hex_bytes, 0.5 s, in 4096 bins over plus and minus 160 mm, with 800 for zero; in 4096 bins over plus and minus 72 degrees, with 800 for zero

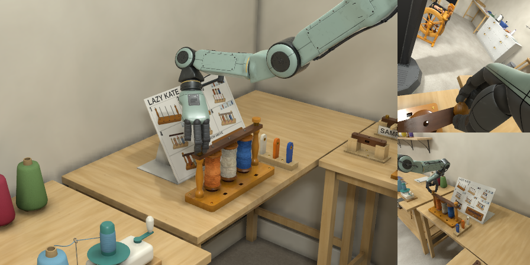R 8 816 1810, 0 100 0, 11 0 -99, 21, tips 20 36 148, 31 75 150, 8 76 150, -13 49 76. Base. Camera 1013, 0 39 92, 100 -1 0

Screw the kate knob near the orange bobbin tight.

7F77FC8047FE7FFC11F4380883A7E87F67E27FA7FA7E17F780080E7C7800800800
